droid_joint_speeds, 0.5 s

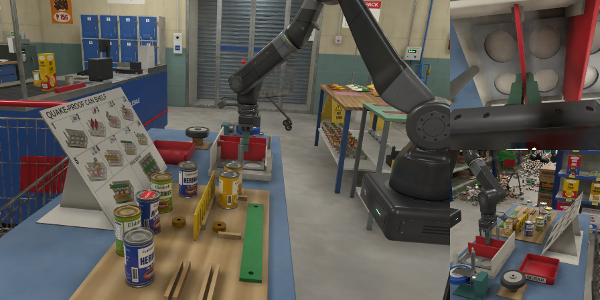R joints 21 48 83 0 49 -20, 528 -249 74, 0 0 -100, -2 -100 0, 4. Torso joints 503. Base. Camera 487 913 419, 9 -95 -29, -99 -11 4

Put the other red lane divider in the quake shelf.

[0.00, 0.00, -0.01, 0.00, 0.01, 0.00, 0.80, 0.000, 0.000, 0.000, 0.000]
